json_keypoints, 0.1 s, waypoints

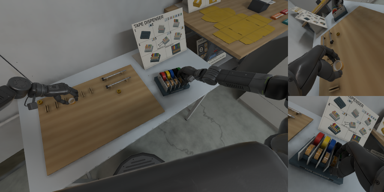R 523 -356 66, 18 20 -96, 97 11 20, 27, tips 15 18 125, 15 76 126, 7 44 64, -10 43 57, -22 41 51. L 505 287 83, 2 -9 -100, -37 92 -9, 31, tips 15 -22 124, 24 -67 126, 6 -68 125, -10 -41 57, -22 -41 52. Base. Head -13 56. Camera 65 -16 678, 53 -12 -84, -22 -97 0
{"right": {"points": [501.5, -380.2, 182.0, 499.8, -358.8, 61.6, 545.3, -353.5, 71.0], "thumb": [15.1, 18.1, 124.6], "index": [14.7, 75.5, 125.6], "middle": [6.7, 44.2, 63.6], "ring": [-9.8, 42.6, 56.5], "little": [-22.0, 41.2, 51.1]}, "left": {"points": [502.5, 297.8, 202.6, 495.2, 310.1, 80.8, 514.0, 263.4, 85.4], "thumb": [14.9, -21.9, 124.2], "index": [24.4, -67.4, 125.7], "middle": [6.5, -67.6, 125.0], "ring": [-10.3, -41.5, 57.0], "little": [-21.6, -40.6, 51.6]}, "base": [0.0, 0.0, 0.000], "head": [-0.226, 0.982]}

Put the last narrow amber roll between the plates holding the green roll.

{"right": {"points": [498.4, -364.3, 232.1, 495.3, -343.0, 111.4, 543.6, -337.4, 121.4], "thumb": [15.2, 15.6, 124.5], "index": [14.7, 77.3, 125.6], "middle": [5.7, 43.4, 73.8], "ring": [-9.7, 39.3, 63.9], "little": [-20.8, 39.3, 58.3]}, "left": {"points": [486.6, 178.3, 221.3, 483.7, 172.1, 100.1, 496.0, 138.2, 107.1], "thumb": [16.6, -37.8, 120.3], "index": [22.9, -58.7, 123.6], "middle": [6.0, -60.3, 123.1], "ring": [-10.2, -42.4, 56.0], "little": [-21.5, -41.5, 50.7]}, "base": [-0.1, 0.5, 0.000], "head": [-0.213, 0.984]}
